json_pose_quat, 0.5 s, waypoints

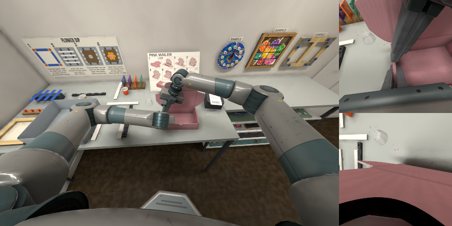R 610 96 877, -4 33 -94, 12 -93 -34, 0. L 594 101 820, 63 8 -78, 12 -99 -1, 9. Base. Camera 130 9 1411, 66 7 -74, 11 -99 0
{"right": {"position": [0.610, 0.096, 0.877], "rotation": [0.170, -0.983, -0.060, 0.008], "gripper": 0.000}, "left": {"position": [0.594, 0.101, 0.820], "rotation": [0.022, -0.941, -0.055, -0.334], "gripper": 0.009}, "base": [0.000, 0.000, 0.000]}

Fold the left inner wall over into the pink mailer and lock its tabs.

{"right": {"position": [0.608, 0.048, 0.920], "rotation": [0.154, -0.986, -0.062, -0.007]}, "left": {"position": [0.595, 0.101, 0.821], "rotation": [0.021, -0.944, -0.056, -0.325], "gripper": 0.030}}
